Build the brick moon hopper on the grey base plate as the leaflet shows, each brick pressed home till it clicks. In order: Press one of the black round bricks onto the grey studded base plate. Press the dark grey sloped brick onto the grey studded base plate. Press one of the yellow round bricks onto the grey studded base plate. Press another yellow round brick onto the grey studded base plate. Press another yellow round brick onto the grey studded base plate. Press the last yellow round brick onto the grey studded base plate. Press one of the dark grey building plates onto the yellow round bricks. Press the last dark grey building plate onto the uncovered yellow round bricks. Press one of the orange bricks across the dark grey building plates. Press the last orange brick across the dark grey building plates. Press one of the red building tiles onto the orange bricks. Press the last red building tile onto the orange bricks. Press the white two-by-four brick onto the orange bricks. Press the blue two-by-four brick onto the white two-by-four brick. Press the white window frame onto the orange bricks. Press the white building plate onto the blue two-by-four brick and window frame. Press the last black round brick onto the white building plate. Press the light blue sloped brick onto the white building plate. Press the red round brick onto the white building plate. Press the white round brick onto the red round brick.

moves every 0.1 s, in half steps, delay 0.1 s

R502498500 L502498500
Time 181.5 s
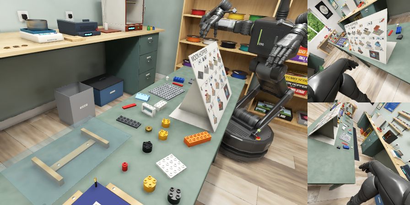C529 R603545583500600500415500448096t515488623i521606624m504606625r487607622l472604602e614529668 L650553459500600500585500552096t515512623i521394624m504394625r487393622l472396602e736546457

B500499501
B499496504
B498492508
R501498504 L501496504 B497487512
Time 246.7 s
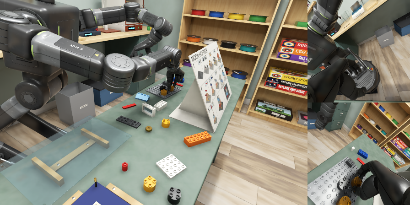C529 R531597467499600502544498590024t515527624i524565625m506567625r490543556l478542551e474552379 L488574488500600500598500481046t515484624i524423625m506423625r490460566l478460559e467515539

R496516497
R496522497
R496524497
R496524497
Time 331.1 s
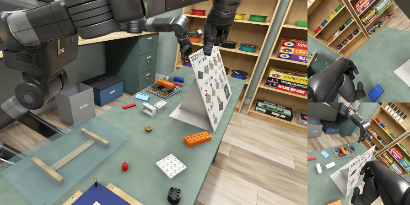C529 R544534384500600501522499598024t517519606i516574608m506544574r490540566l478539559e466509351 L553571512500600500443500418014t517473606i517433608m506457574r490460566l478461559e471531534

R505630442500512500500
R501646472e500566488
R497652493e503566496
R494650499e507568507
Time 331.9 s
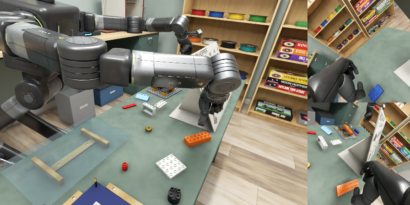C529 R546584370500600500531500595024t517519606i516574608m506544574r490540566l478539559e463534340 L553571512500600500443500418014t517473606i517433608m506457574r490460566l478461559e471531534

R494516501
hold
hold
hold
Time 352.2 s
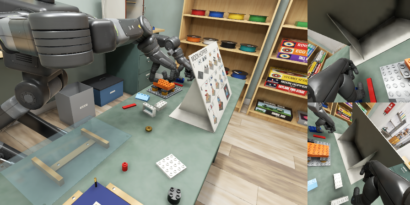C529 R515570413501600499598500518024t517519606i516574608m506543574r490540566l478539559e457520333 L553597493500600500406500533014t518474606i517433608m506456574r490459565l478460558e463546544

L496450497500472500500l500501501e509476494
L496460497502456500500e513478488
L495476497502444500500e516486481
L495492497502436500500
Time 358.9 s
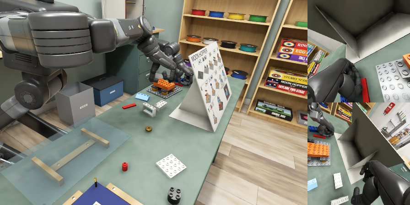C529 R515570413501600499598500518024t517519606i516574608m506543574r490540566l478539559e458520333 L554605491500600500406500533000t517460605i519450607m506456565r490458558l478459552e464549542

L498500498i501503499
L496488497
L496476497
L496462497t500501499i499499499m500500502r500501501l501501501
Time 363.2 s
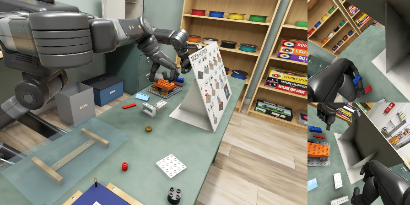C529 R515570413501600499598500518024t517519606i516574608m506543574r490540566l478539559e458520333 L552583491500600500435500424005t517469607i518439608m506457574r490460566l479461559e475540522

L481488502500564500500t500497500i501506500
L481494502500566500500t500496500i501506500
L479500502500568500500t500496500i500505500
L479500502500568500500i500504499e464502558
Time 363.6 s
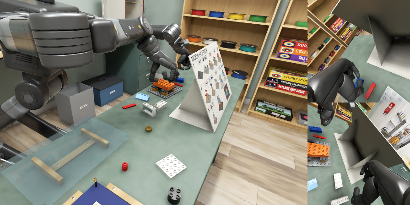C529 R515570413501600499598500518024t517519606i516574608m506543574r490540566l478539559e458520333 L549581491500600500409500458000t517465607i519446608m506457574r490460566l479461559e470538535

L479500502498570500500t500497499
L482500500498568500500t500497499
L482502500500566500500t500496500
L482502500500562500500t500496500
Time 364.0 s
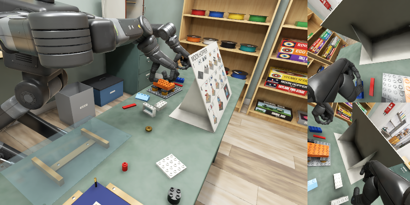C529 R515570413501600499598499518024t517519606i516574608m506543574r490540566l478539559e457520333 L546581492500600500400500505000t517462606i519449608m506457574r490460566l479461559e463538546

L484512501500550500500t500496500
L487526502498536500500t500499499i500503499m500500499r500500499
L492548500500520500500t501498498i501503498m500500497r500500497l500500498
L496558499e498522498
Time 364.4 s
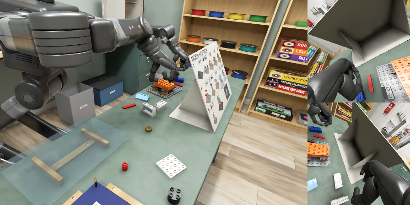C529 R515570413501600499598500518024t517519606i516574608m506543574r490540566l478539559e457520333 L544584493500600500407500536000t517460607i519449608m506457574r490460566l479461559e459540550

L496552497m500500497r500500497l500500497
L496532497t500498499m500500497r500500497l501499498
L496514497r500499498l501499498
hold
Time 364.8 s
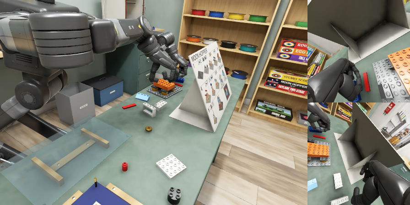C529 R515570413501600499598500518024t517519606i516574608m506543574r490540566l478539559e458520333 L543593493500600500407500537000t518460606i520449608m506457570r490460562l479460556e458543550

Lr500499499l500500499
L496500497i500502499
Lm500499499
hold
hold
Lt500499499
Li500501499
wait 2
L498514498
L498528500
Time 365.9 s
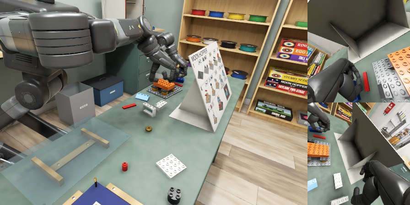C529 R515570413501600499598500518024t517519606i516574608m506543574r490540566l478539559e458520333 L543593493500600500407500537000t517461606i519449607m507456568r490459561l479460555e458544550

L498540500
L496542497
L496538497
L496530497i500502499
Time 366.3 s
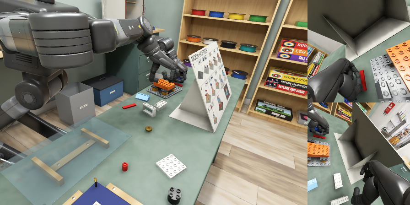C529 R515570413501600499598500518024t517519606i516574608m506543574r490540566l478539559e458520333 L544601493500600500407500537000t517461606i519449607m507456568r490459561l479460555e458547550

L496522497
L496516497
L500512498
L505512495t500497499i500502500
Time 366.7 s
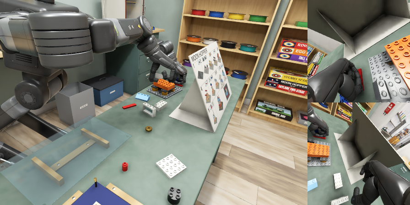C529 R515570413501600499598499518024t517519606i516574608m506543574r490540566l478539559e458520333 L544604493500600500407501537000t517461606i519450606m507456568r490459561l479460555e458549549

L518510493t501496499i501502500m500500499r500500498l500500499
L530510492t501495499i501503500m500500498l500499498
L537510489m500500498r500499498
L535510489m500500498r500499498
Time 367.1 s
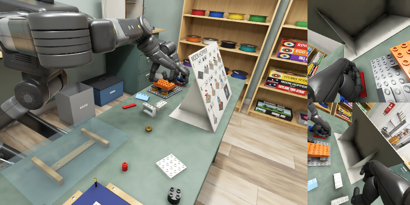C529 R515570413501600499598499518024t517519606i516574608m506543574r490540566l478539559e458520333 L549604492500600500407500537000t518461606i520451606m507456567r490459559l478459553e460549546

L524510491
L513510494l500500499
Lm500500499
L498498498
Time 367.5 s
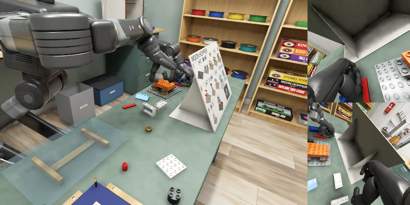C529 R515570413501600499598500518024t517519606i516574608m506543574r490540566l478539559e458520333 L554606490500600500407500538000t517461606i521451607m507456565r490458558l478459552e464550541

L496488499
L498476500e505488497
L498462498t500500499i499499499m500500502r500501502l501500501e507482497
L496460497t500507500i498490500m500500506r500501504l500500502e505482497
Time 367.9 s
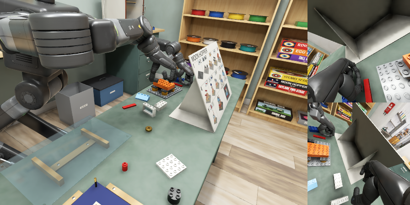C529 R515570413501600499598500518024t517519606i516574608m506543574r490540566l478539559e458520333 L554603491500600500407500537000t517461606i520450608m507456564r490458557l478459552e464548541

L495470497t500512501i498484500m500502508r500503505l500501504
Lt500512500i498485500m500501507r500501506
Lt500507500
Li499497500m500499502r500499503l500500502
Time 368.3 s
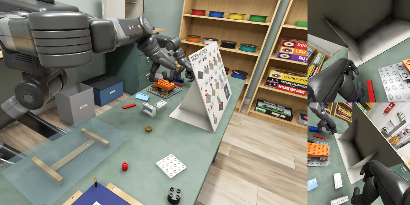C529 R515570413501600499598499518024t517519606i516574608m506543574r490540566l478539559e457520333 L554598490500600500407500537011t517472606i518434608m507457573r490460564l478460556e464545542

hold
L496496497r500500501
L496490497l501501502
L496474497500496500500l501501502
L496456497500486500500
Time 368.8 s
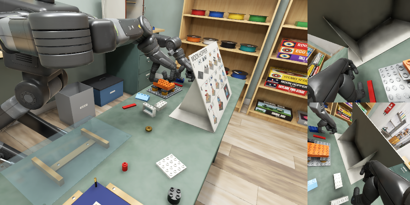C529 R515570413501600499598500518024t517519606i516574608m506543574r490540566l478539559e457520333 L554597490500600500407500537014t518473606i517432608m507456574r490460566l478460558e464545542

L496450497500472500500
L495460497500456500500
L495478497500444500500
L495492497500438500500
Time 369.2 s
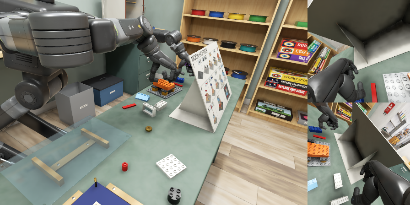C529 R515570413501600499598499518024t517519606i516574608m506543574r490540566l478539559e457520333 L554588491500600500402500520014t518473606i517432608m507456574r490460566l479461559e465541542

L495498497502434500500
L496500497502432500500e525496458
L497500495500432500500
L495502497500432500500
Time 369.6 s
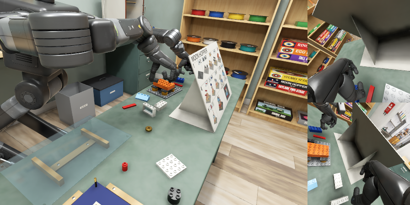C529 R515570413501600499598500518024t517519606i516574608m506543574r490540566l478539559e457520333 L553587490500600500403500475014t518473606i517432608m507456574r490460566l479461559e469540537

L495502497502434500500
L495502497502436500500
L496500497500446500500
L496502497500460500500
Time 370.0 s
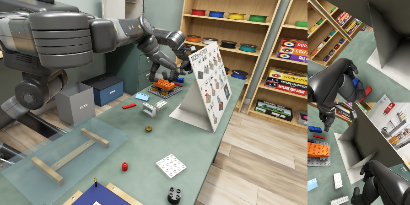C529 R515570413501600499598500518024t517519606i516574608m506543574r490540566l478539559e458520333 L553587490500600500424500435014t518473606i517432608m507456574r490460566l479461559e474541526

L496508499502474500500
L496518497
L496520499500496500500e502504490
L496518497
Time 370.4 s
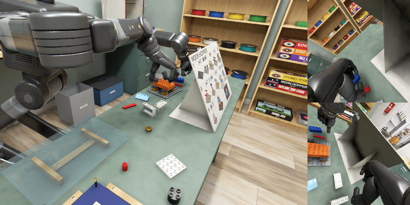C529 R515570413501600499598499518024t517519606i516574608m506543574r490540566l478539559e458520333 L553589490500600500440500420014t518473606i517432608m507456574r490460566l479461559e475542520

L496508499
hold
hold
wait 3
L496494497t500495500i500505500
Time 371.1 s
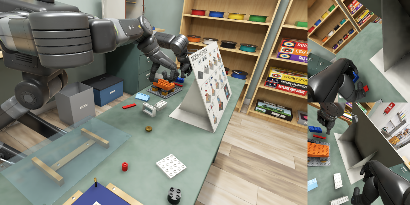C529 R515570413501600499598500518024t517519606i516574608m506543574r490540566l478539559e457520333 L553591490500600500440500420014t518473606i517432608m507456574r490460566l479461559e475542520

L496484499500502500500
L494464499500510500500i501505500
L492452500500520500500i501505500
L488454500500538500500t500499500i501505500
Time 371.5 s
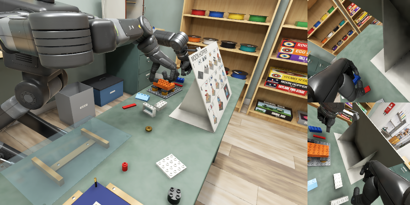C529 R515570413501600499598500518024t517519606i516574608m506543574r490540566l478539559e458520333 L553586490500600500436500423007t518469606i518438608m507456574r490460566l479461559e475540521

L484470501500552500500t500498500i500505500
L481484502500562500500t500497500i500505500
L481494502500566500500t500497500i500505500e469500565
L481500502500570500500t500497500i501505500e467500563
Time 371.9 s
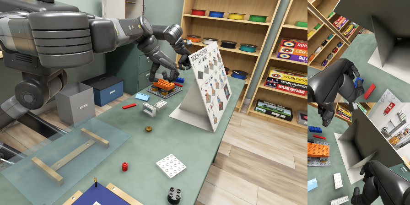C529 R515570413501600499598500518024t517519606i516574608m506543574r490540566l478539559e457520333 L550581491500600500413500451001t517466607i519444608m507456574r490460566l479461559e471538532

L479500502500570500500t500497500i501504500e466504557
L479500502498568500500t500497500e466506550
L479500502498568500500t500497500
L481502502500566500500t500496500
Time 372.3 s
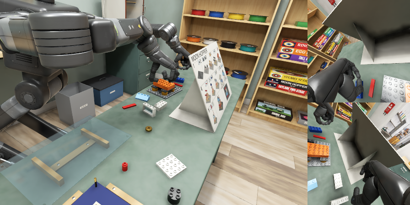C529 R515570413501600499598499518024t517519606i516574608m506543574r490540566l478539559e458520333 L547581492500600500400500497000t518463607i520448608m507456574r490460566l479461559e464538544

L484504501500562500500t500495500
L485514501500550500500t500500499i500501499
L490526500500534500500t500498498i500503498m500500499r500500499l500500499
L492546498500518500500m500500497r500500497l500500498
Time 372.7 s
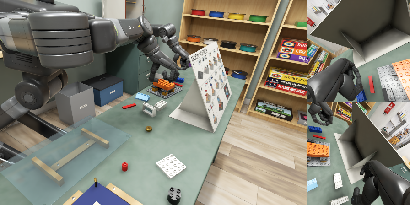C529 R515570413501600499598500518024t517519606i516574608m506543574r490540566l478539559e457520333 L544582492500600500406500535000t517461607i519448608m507456574r490460566l479461559e460539550

L495558497l500500497
L495552497500502500500m500500497r500500497
L496532497m500500497r500500497l500499498
L496514497r500499498
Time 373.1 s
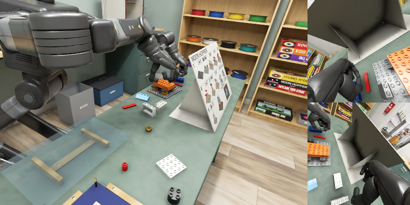C529 R515570413501600499598500518024t517519606i516574608m506543574r490540566l478539559e457520333 L543592492500600500409500540000t517461606i519449608m507456571r490460563l479461556e458543550

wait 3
Lm500500499r499500499
hold
hold
L498514500
L498528500e503508495
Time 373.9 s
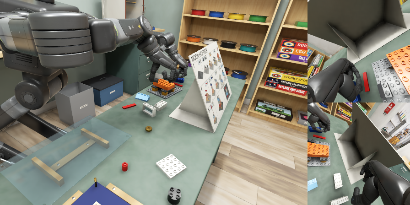C529 R515570413501600499598500518024t517519606i516574608m506543574r490540566l478539559e457520333 L543593492500600500409500540000t517460606i519449608m507456568r490459561l478460555e458544550

L498540500
L496540499
L496536497
L496530497
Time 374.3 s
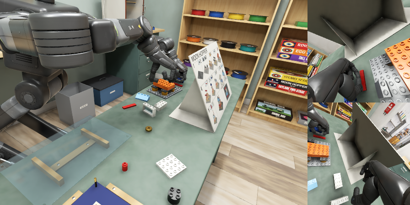C529 R515570413501600499598500518024t517519606i516574608m506543574r490540566l478539559e458520333 L544601493500600500409500540000t517460606i519449608m507456568r490459561l478460555e458546550

L496524497
L496520499
L502512498
L511512498t501496498i501503499l501500499
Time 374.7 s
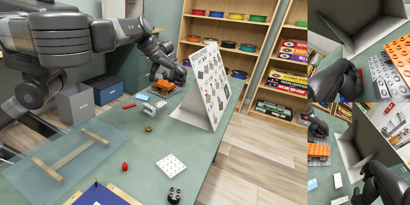C529 R515570413501600499598499518024t517519606i516574608m506543574r490540566l478539559e458520333 L544604492500600500409501540000t517461606i519450606m507456568r490459561l478460555e458548549

L529512498m500500498r500499498l501499498
L539512498
L535510497m500499498r500499498l500499498
L523510498m500499498r500499498
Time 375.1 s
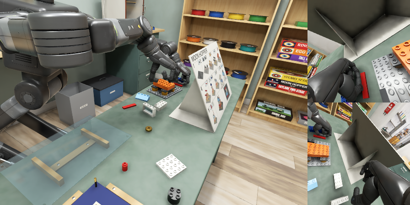C529 R515570413501600499598500518024t517519606i516574608m506543574r490540566l478539559e458520333 L550605492500600500409500540000t518461605i520450607m507456566r490458559l479459553e461549545

hold
L500496498
L496488497
L496476497
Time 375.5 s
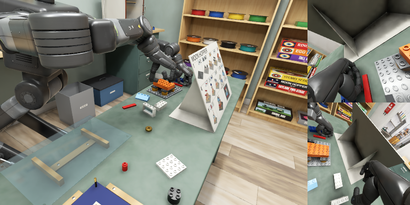C529 R515570413501600499598499518024t517519606i516574608m506543574r490540566l478539559e458520333 L553605492500600500409500540000t518461606i520450607m507455565r490458557l478459552e463549543

L496462499t500500499i499499500m500501502r500501502l501501501
L496458497t500507501i498490501m499501506r500501504l500500503
L496470497t500512502i498484501m499500506r500503505l500501504
Lt500511501i498485500m500499505r500501506
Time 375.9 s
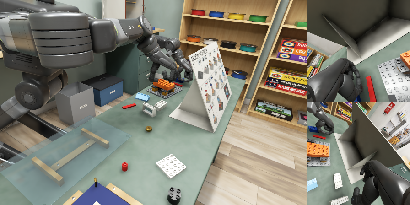C529 R515570413501600499598499518024t517519606i516574608m506543574r490540566l478539559e458520333 L553598492500600500408500540000t517464606i519444608m506456569r490459560l478459554e463547544

Lt500507500m500500502l500501502
Li499497500m500501503r500500502l500500502
Lm500501503r500500502
L496496497r500500501
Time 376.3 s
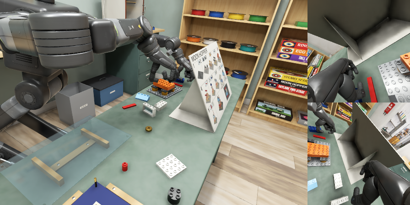C529 R515570413501600499598500518024t517519606i516574608m506543574r490540566l478539559e458520333 L553598492500600500409500540014t517473607i517432608m506457573r490460565l478460558e463546544

L496490497
L496474497500494500500l501501501e505486497
L496456497500486500500
L496450497500472498500
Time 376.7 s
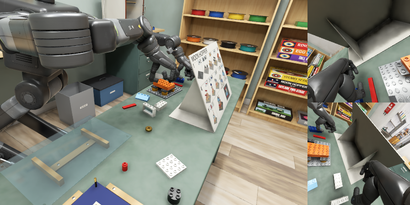C529 R515570413501600499598500518024t517519606i516574608m506543574r490540566l478539559e458520333 L553594492500600500407500538014t518473607i517432608m506457574r490460566l478460559e463545544

L495460497500456500500
L494478499500444500500
L496490497500436500500
L496498497502434500500
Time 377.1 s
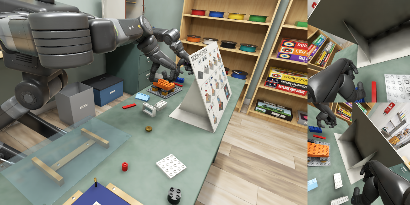C529 R515570413501600499598499518024t517519606i516574608m506543574r490540566l478539559e457520333 L552587492500600499400500507014t518473607i517432608m506457574r490460566l479461559e464541544

L495500497502432500500e524498460
L495500497500432500500
L495500497500432500500
L496502497500434500500
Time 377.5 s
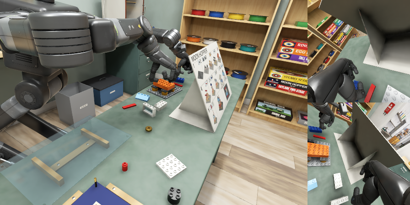C529 R515570413501600499598499518024t517519606i516574608m506543574r490540566l478539559e457520333 L552587492500600500408500461014t518473607i517432608m506457574r490460566l479461559e468540537

L496502497502438500500
L496502497502446500500e523500447
L495502497500458500500
L496506499500474500500
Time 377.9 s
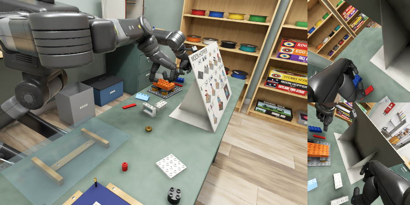C529 R515570413501600499598500518024t517519606i516574608m506543574r490540566l478539559e458520333 L552587492500600500431500427014t518473607i517432608m506457574r490460566l479461559e473541527

L496516499
L496522499502496500500
L496518497
L496510497500500500500
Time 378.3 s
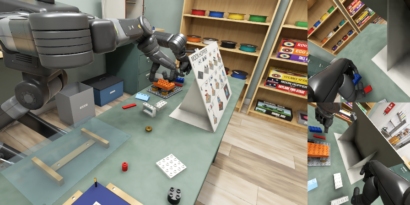C529 R515570413501600499598499518024t517519606i516574608m506543574r490540566l478539559e458520333 L552590492500600500438500422014t518473607i517432608m506457574r490460566l479461559e474542524

hold
hold
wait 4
L496494497t500495500i501505500
L496484497500502500500
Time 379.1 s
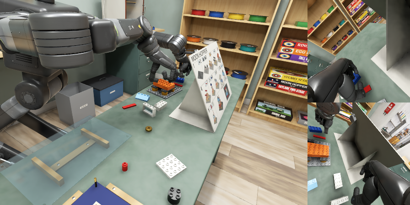C529 R515570413501600499598500518024t517519606i516574608m506543574r490540566l478539559e458520333 L552591492500600500438500422014t518473607i517432608m506457574r490460566l479461559e474542524

L496464499500510500500i501505500
L494450499500520500500i500505500
L488454500500536500500t500499500i500505500
L484468497500552500500t500498500i500505500e480486551
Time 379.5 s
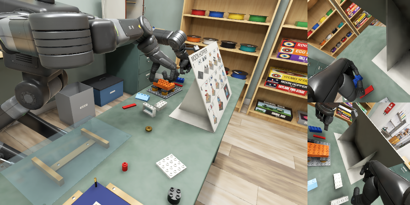C529 R515570413501600499598500518024t517519606i516574608m506543574r490540566l478539559e458520333 L551585492500600500433500426006t518469607i518438608m506457574r490460566l479461559e474540526

L484486499500562500500t500497500i501505500e472492558
L484494499500566500500t500497500i501505500e470498557
L482500498500566500500t500497500i501505500e469506553
L482500498500568500500t500497500i500505500e468508551
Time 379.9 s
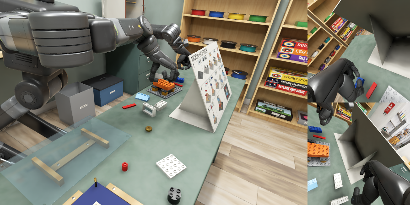C529 R515570413501600499598499518024t517519606i516574608m506543574r490540566l478539559e457520333 L549581492500600500409500458000t518466607i519444608m506457574r490460566l479461559e469537537

L482498498498568500500t500497500e469506545
L482500498498568500500t500497499i500502499e472506537
L484502499498564500500t500496499
L484504497500560500500t500495500
